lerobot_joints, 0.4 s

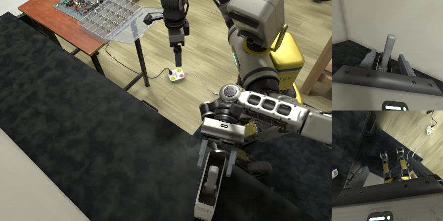R joints 149 5 -108 75 -31 98 -116, 341 20 206, 0 0 -100, 0 -100 0, 110. L joints 27 131 3 141 -123 104 -80, 294 470 237, 39 91 -11, 92 -40 0, 62. Torso joints 212. Camera 385 692 878, 2 -54 -84, -99 9 -8
{"right_j1.pos": 149.3, "right_j2.pos": 5.3, "right_j3.pos": -108.4, "right_j4.pos": 75.3, "right_j5.pos": -31.0, "right_j6.pos": 97.7, "right_j7.pos": -116.0, "right_grip.pos": 100, "left_j1.pos": 27.3, "left_j2.pos": 130.7, "left_j3.pos": 2.7, "left_j4.pos": 141.4, "left_j5.pos": -122.6, "left_j6.pos": 103.6, "left_j7.pos": -79.7, "left_grip.pos": 56, "t1.pos": 211.9}

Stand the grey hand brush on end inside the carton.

{"right_j1.pos": 149.3, "right_j2.pos": 5.2, "right_j3.pos": -108.3, "right_j4.pos": 75.3, "right_j5.pos": -30.9, "right_j6.pos": 97.7, "right_j7.pos": -116.0, "right_grip.pos": 100, "left_j1.pos": 26.3, "left_j2.pos": 138.5, "left_j3.pos": 18.8, "left_j4.pos": 136.2, "left_j5.pos": -107.2, "left_j6.pos": 106.3, "left_j7.pos": -84.5, "left_grip.pos": 56, "t1.pos": 211.9}
